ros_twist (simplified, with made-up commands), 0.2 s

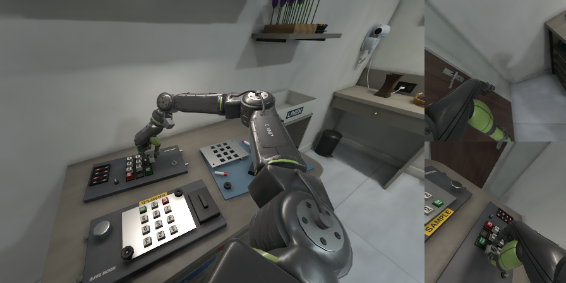R 535 -306 79, -1 0 -100, 55 83 -1, 6, tips 15 32 124, 16 60 125, 7 45 63, -10 42 56, -22 42 51. L 386 445 226, 0 0 -100, -100 0 0, 96, tips 15 12 123, 21 -106 124, 4 -106 125, -13 -107 122, -28 -104 102. Base. Head -54 35. Camera 73 -71 475, 48 -66 -58, -81 -58 0

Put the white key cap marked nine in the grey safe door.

right_twist: {linear: {x: 0.071, y: 0.058, z: -0.071}, angular: {x: -0.01, y: -0.01, z: 0.08}}
right_gripper: {position: 0.000}
right_thumb: {thumb_x: 0.000, thumb_y: 0.000, thumb_z: 0.000}
right_index: {index_x: 0.000, index_y: 0.000, index_z: 0.000}
right_middle: {middle_x: 0.000, middle_y: 0.000, middle_z: 0.000}
right_ring: {ring_x: 0.000, ring_y: 0.000, ring_z: 0.000}
right_little: {little_x: 0.000, little_y: 0.000, little_z: 0.000}
left_twist: {linear: {x: 0.001, y: 0.002, z: -0.001}, angular: {x: 0.00, y: 0.00, z: 0.00}}
left_gripper: {position: 0.096}
left_thumb: {thumb_x: 0.000, thumb_y: 0.000, thumb_z: 0.000}
left_index: {index_x: 0.000, index_y: 0.000, index_z: 0.000}
left_middle: {middle_x: 0.000, middle_y: 0.000, middle_z: 0.000}
left_ring: {ring_x: 0.000, ring_y: 0.000, ring_z: 0.000}
left_little: {little_x: 0.000, little_y: 0.000, little_z: 0.000}
cmd_vel: {linear: {x: 0.000, y: 0.000}, angular: {z: 0.00}}
head: {pan: 0.00, tilt: 0.00}
